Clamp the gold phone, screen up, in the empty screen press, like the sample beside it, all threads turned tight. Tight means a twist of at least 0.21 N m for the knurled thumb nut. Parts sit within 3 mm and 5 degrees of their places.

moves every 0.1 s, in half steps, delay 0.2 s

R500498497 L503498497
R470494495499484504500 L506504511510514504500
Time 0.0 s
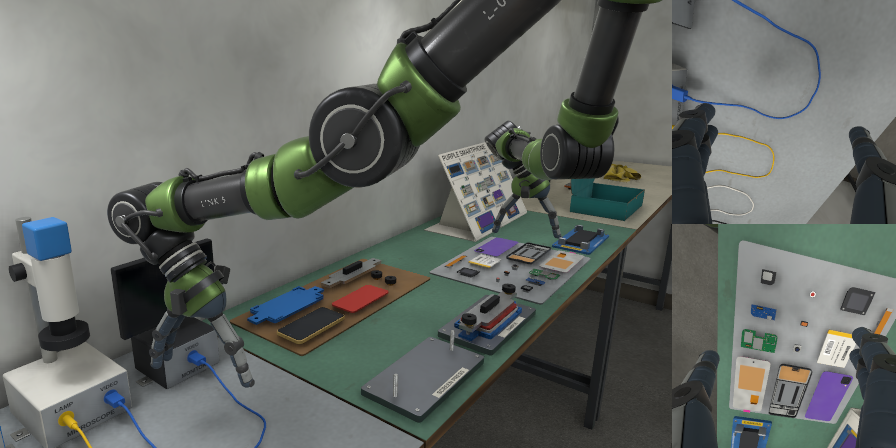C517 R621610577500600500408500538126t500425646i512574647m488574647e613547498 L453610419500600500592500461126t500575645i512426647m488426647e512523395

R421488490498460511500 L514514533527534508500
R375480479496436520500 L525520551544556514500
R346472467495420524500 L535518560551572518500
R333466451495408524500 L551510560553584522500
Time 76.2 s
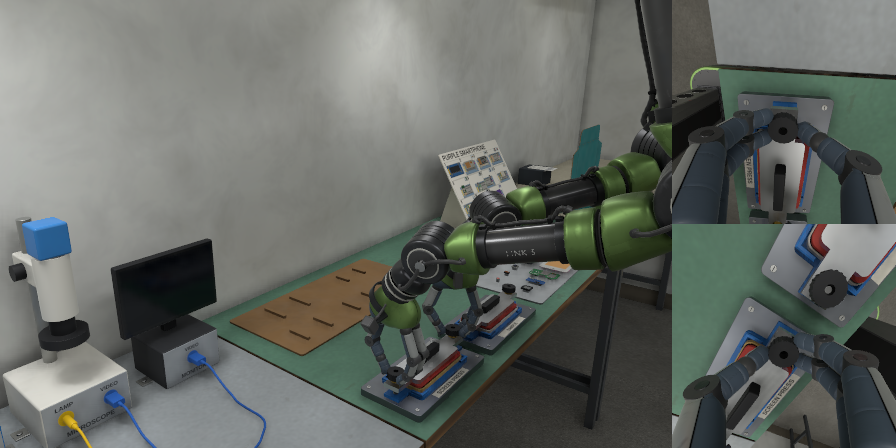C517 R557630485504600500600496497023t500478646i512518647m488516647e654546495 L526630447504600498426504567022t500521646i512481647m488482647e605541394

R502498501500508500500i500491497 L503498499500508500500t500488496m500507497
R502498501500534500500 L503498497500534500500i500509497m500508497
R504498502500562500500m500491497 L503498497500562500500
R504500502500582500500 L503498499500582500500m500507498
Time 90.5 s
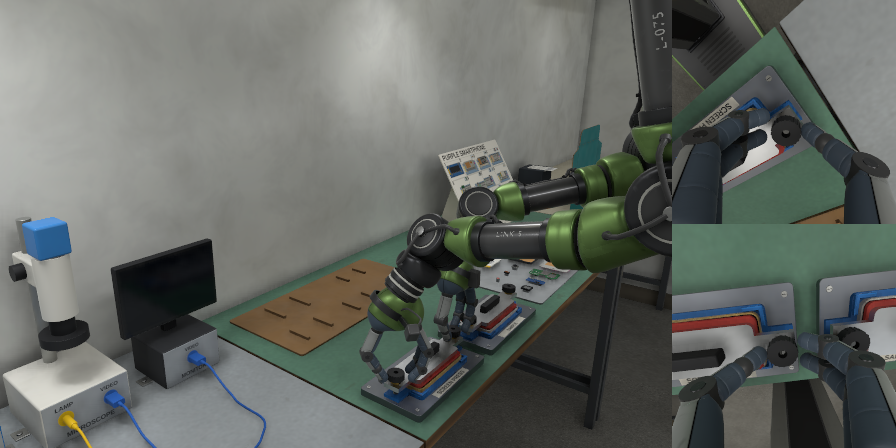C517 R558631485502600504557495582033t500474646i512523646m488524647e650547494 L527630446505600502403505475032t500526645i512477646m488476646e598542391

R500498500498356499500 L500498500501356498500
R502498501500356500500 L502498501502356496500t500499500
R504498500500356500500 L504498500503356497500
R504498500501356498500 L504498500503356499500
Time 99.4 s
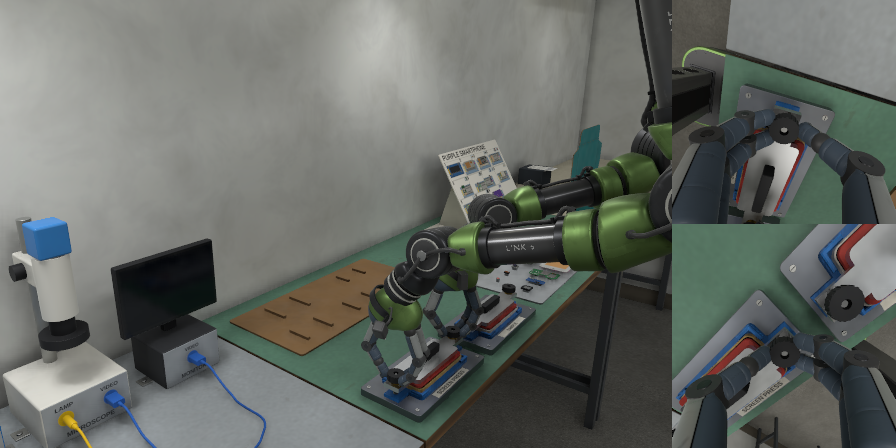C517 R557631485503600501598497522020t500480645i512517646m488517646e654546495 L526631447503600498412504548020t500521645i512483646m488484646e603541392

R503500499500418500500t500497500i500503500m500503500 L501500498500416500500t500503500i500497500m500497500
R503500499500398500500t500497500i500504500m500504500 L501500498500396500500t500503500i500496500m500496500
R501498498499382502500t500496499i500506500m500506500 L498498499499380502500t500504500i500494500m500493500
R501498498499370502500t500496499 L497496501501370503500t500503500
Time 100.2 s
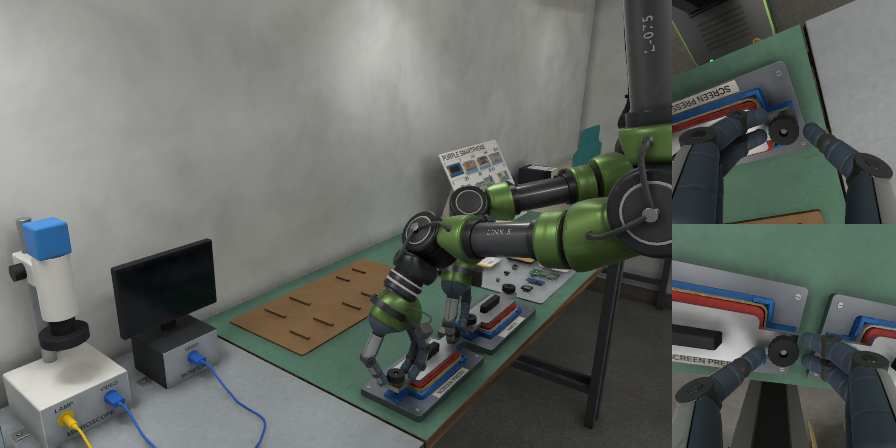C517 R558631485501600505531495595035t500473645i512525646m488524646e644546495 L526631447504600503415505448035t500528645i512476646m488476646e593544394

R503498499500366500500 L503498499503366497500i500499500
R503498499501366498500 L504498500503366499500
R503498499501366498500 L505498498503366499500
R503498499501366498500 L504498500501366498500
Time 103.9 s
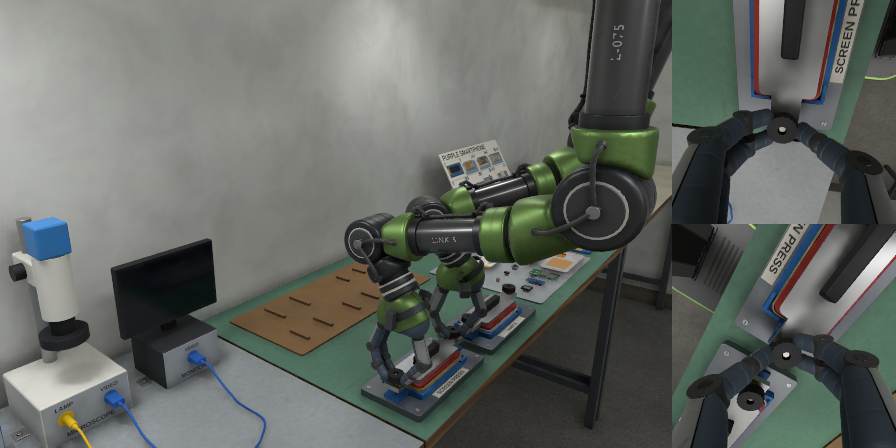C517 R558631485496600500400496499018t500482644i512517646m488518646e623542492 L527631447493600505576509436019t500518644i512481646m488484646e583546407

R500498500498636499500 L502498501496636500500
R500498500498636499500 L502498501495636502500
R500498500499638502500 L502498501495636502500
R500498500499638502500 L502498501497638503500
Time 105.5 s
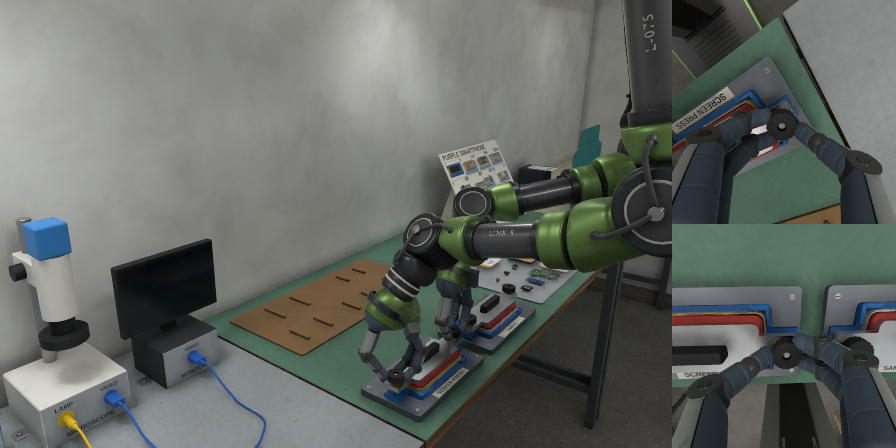C517 R557631485502600503558497582018t500482644i512517646m488519646e648547494 L525631448504600501403504477017t500518644i512480647m488488646e596543392

hold
hold
L506498490500496500500t500484493i500517493m500508496
L506498490500488500500t500494498i500506498m500503499
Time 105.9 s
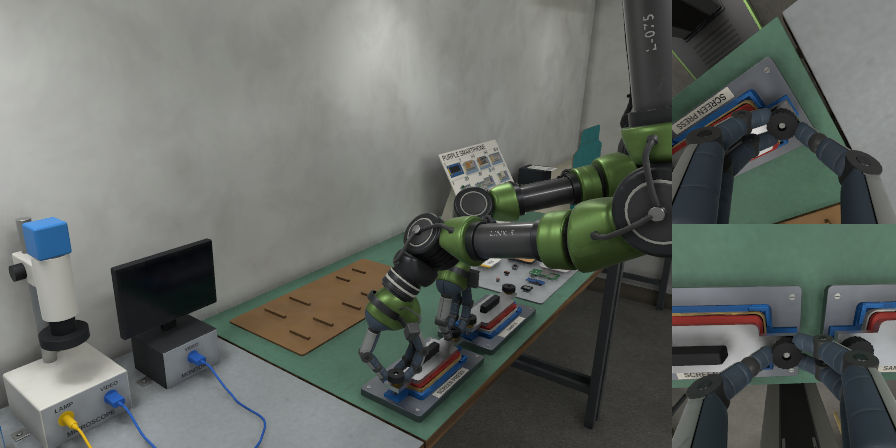C517 R557631485502600503558496582018t500482644i512517646m488518646e648547494 L525631448504600501403504478017t500518644i512480647m488488646e596543392

L506498490500464500500t500501500i500499500m500499500
L508498490498440499500t500502500i500498500m500498500
L508500492498422499500t500503500i500497500m500498500
L507500494500420500500t500503500i500496500m500497500
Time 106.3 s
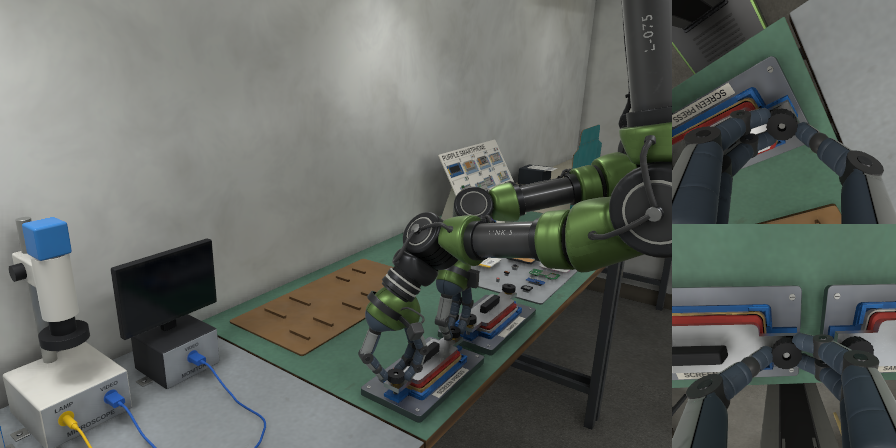C517 R557631485502600503558496582018t500482644i512517646m488518646e648547494 L525631448504600502406504466021t500520645i512479647m488486646e595543392

L504498495500442500500t500506501i500496500m500490500
L503498497i500498500m500489500
Lt500503501m500490500
Lt500501500m500497500
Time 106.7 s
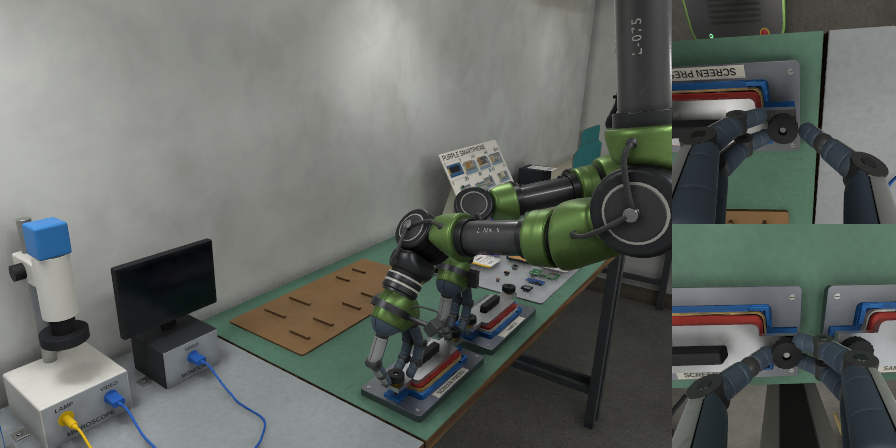C517 R557631484502600503558496582018t500482644i512517646m488518646e648547494 L526631447503600503427504432031t500525645i512475647m488479646e591544396

hold
Lm500502500
hold
Lt500496500i500505500m500504500
Lt500495500m500505500
Li500505500m500505500
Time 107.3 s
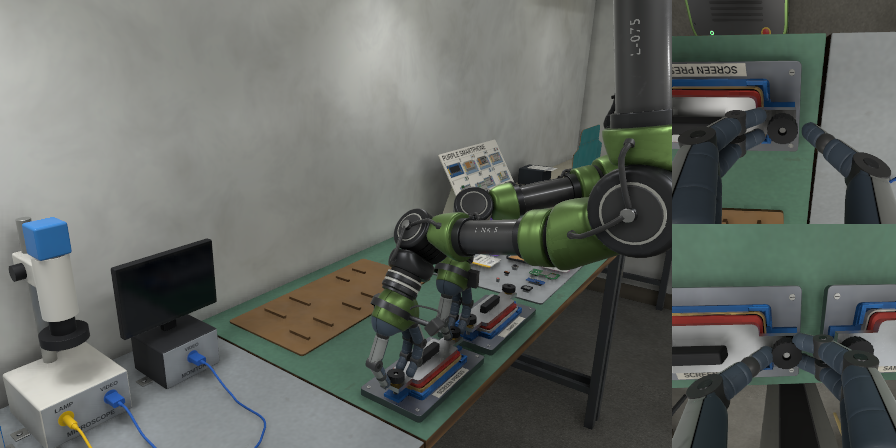C517 R557631485502600503558496582018t500482644i512517646m488518646e648547494 L526631447503600503428504430035t500526645i512475647m488474647e591545396

Lt500495500i500505500m500505500
Lt500495500i500505500m500505500
Lt500501500i500505500m500505500
Lt500501500i500500499m500505500
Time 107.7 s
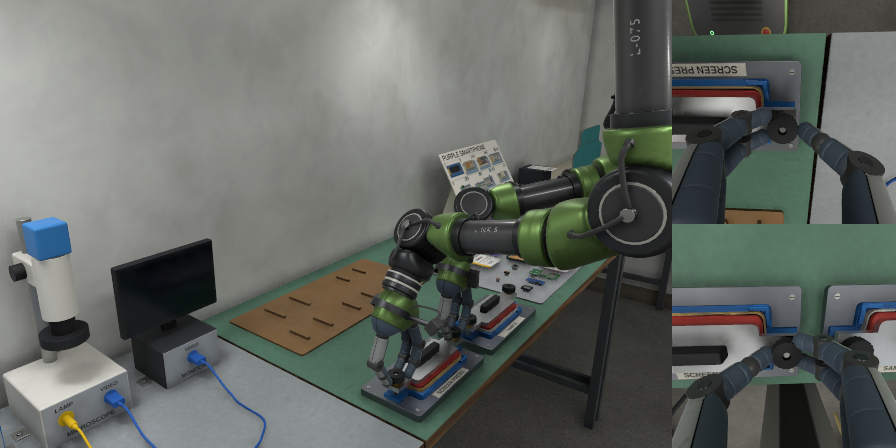C517 R557631485502600503558496582018t500482644i512517646m488518646e648547494 L526631447503600503428504430024t500521646i512480647m488480647e591545396

Lt500494498i500505498m500503499
Lt500483494i500512496m500509496
Lt500477490i500517494m500515494
Lt500482493i500514495m500512495
L503498499500504500500t500482493i500515495m500513495
L503498499500514500500t500480492i500517494m500515495
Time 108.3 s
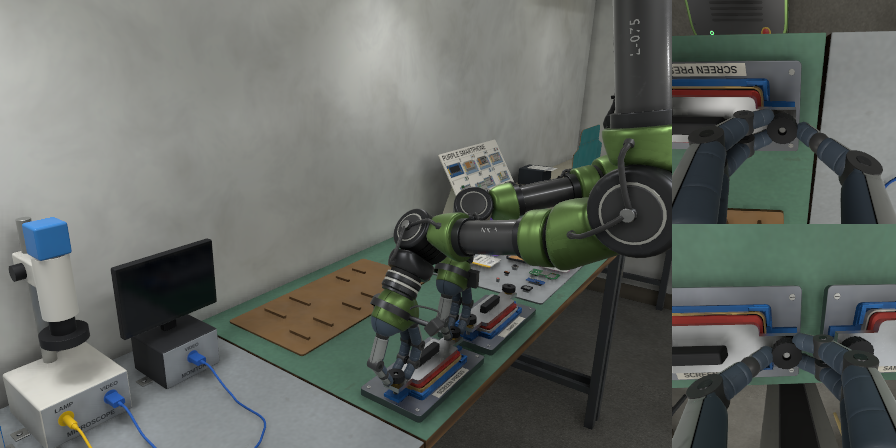C517 R557631484502600503558496582018t500482644i512517646m488518646e648547494 L526631447503600503428504430020t500519645i512482647m488483646e591545396

L503498499500536500500t500478490i500519492m500516493
L502498501500558500500t500484494i500514495m500512496
L502498501499564502500t500483493i500515494m500512495
L504496500499560502500t500481492i500517494m500514495
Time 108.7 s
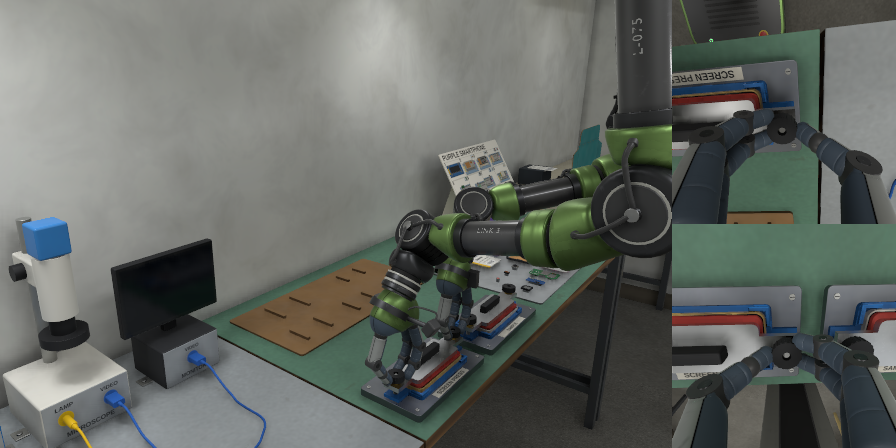C517 R557631485502600503558496582018t500482644i512517646m488518646e648547494 L526631447504600503420505440019t500518644i512482646m488483646e592544396

L505498498499550502500t500479491i500519493m500514494
L505498498500540500500t500478490i500520492m500515494
L506498496500528500500i500521492m500514494
hold
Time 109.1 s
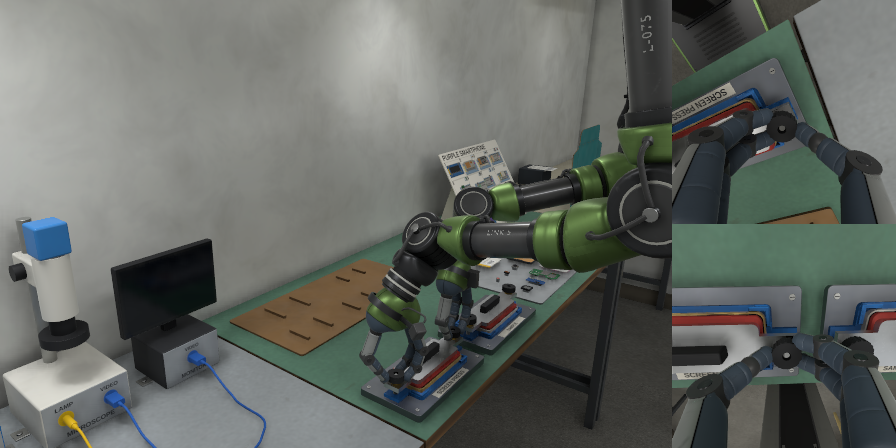C517 R557631485502600503558496582018t500482644i512517646m488518646e648547494 L526631447504600501405504469018t500518644i512481647m488485646e595543393

hold
hold
Rt500521491m500480491 L507498494500502500500
hold
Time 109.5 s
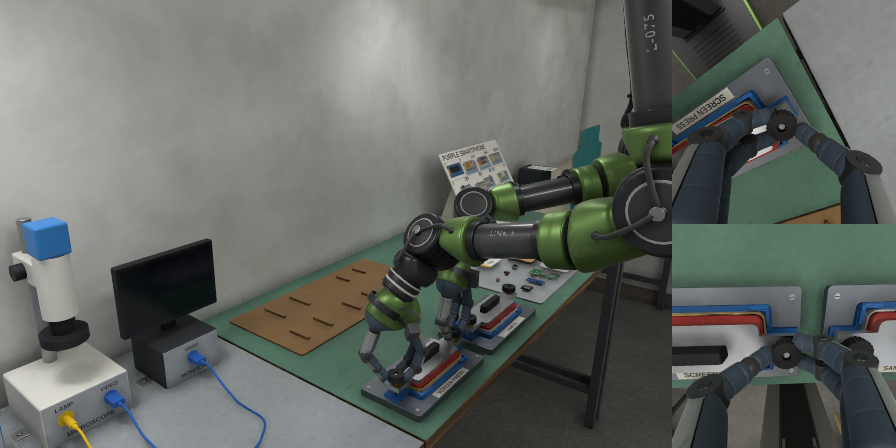C517 R557631485502600503558496582018t500482644i512517646m488518646e648547494 L525631448504600501403504477018t500518644i512480647m488486645e596543392

R506496500t500511496i500492497m500490496 Lt500488496i500512496m500506498
Rt500501500i500500501m500500501 L508496492t500499500i500501500m500499500
R506494500t500499500i500502500m500502500 L508494492t500502500i500499500m500498500
R504492500t500498500i500503500m500503500 L508494492t500503500i500498500m500497500
R505486498t500498499i500504499m500503499 L506484492t500503500i500497500m500497500
R503474499t500493499i500508499m500508500 L505466493t500507500i500492500m500490500
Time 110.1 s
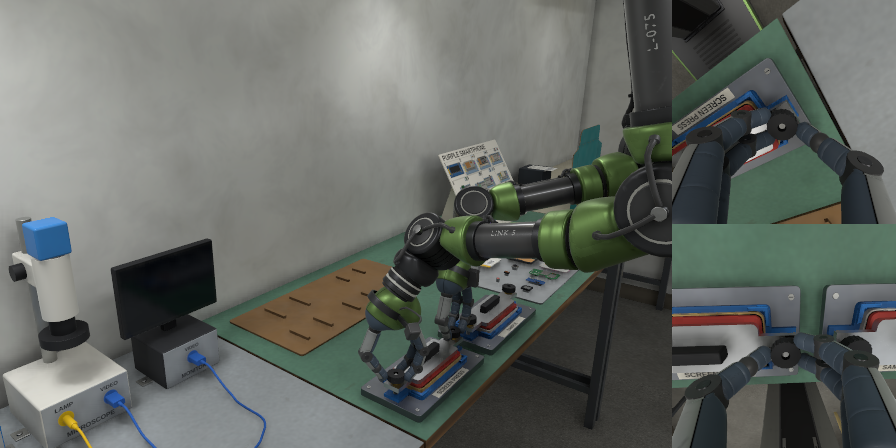C517 R557631485502600503558496581023t500479645i512519647m488520647e648547494 L526630448504600502403504478022t500521645i512479647m488484646e596543392

R506456502500506500500t500482499i500517500m500516500 L499442491500504500500t500518500i500485500m500480500
R510436506500512500500t500483501i500516501m500515501 L495420481499510502500i500486499m500480500
R520426510499520502500t500489501 L489410465498518504500t500511500m500487500
R529428514499530502500m500505500 L486410446500526504500
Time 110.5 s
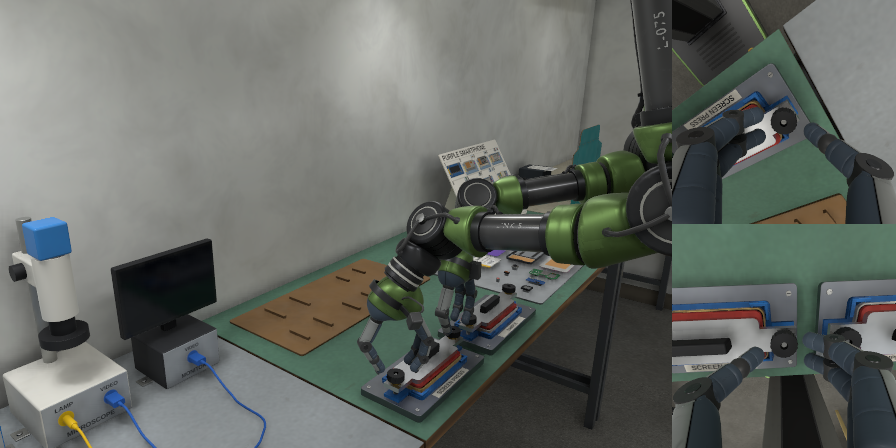C517 R558625485502600503560496580045t500468645i512530646m488530646e650547494 L526624446504600501402504479046t500533645i512469647m488471647e598542390

R534440517498536504500 L484422439500530506500
R536452517498540504500 L486438444500528506500
R536460517498540504500 L488458460498520506500
R535464519497540501500
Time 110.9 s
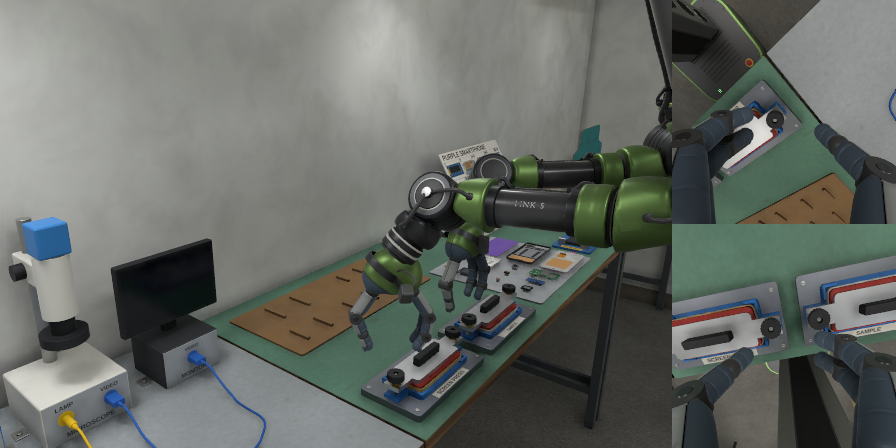C517 R562614487501600502573498568060t500461646i512537647m488538647e659546494 L523610438502600501400502494060t500539645i512462646m488462646e608539388

R532468518497538501500 L497492492
R528472516497534501500
R521478511499524502500
R515488506500514500500
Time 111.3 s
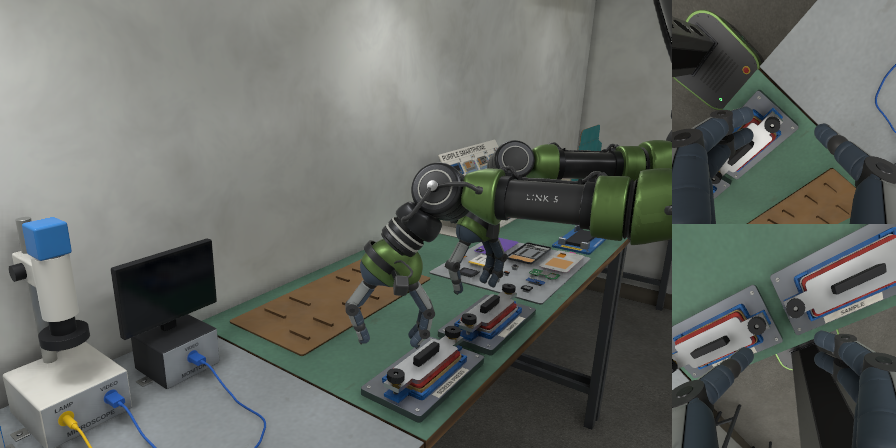C517 R568608490500600500587500549060t500461646i512537647m488538647e668545493 L522606434500600500400500500060t500539645i512462646m488462646e613538390

hold
hold
R500498500
hold
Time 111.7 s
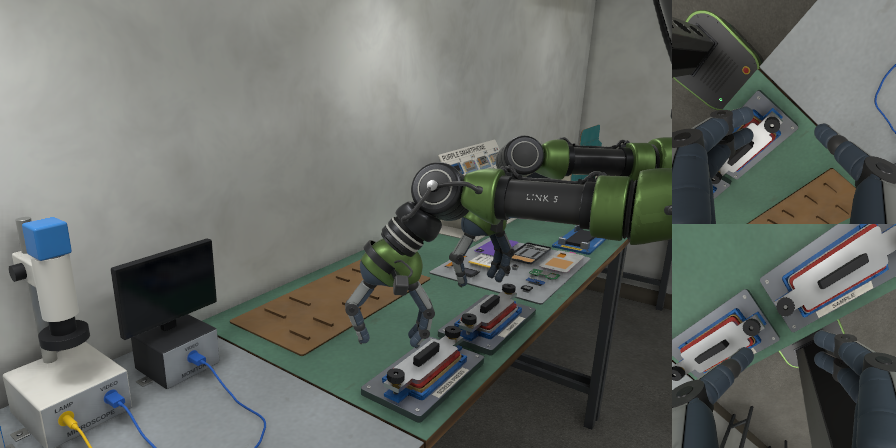C517 R570606491500600500591500541060t500461646i512537647m488538647e672544493 L522606434500600500400500500060t500539645i512462646m488462646e613538390

hold
hold
hold
hold
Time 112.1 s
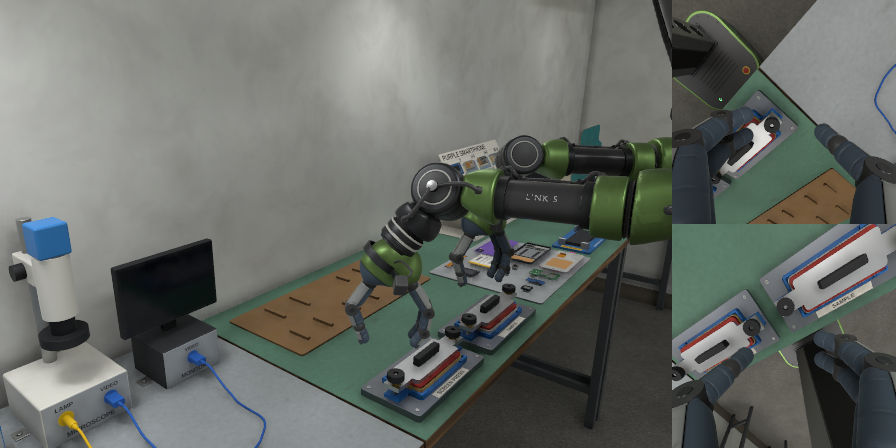C517 R570606491500600500591500541060t500461646i512537647m488538647e672544493 L522606434500600500400500500060t500539645i512462646m488462646e613538390

hold
hold
hold
hold
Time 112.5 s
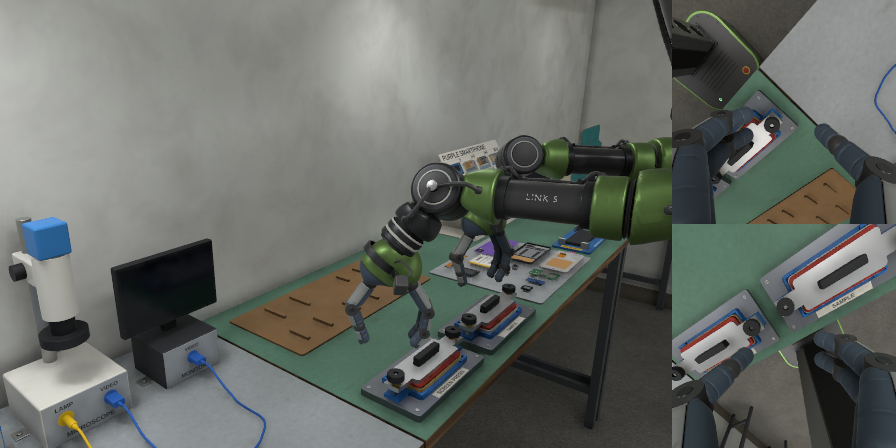C517 R570606491500600500591500541060t500461646i512537647m488538647e672544493 L522606434500600500400500500060t500539645i512462646m488462646e613538390

done
